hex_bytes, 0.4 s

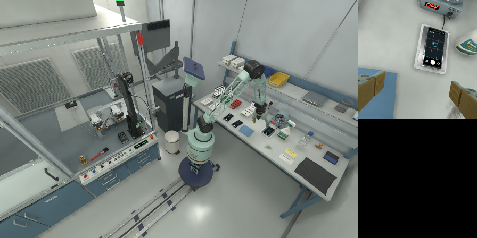R 960 1269 1198, 39 92 8, 64 -21 -74, 131. Base. Camera 1450, 0 70 71, 100 0 0

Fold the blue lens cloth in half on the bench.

6784658009CB5097D13FC800800800
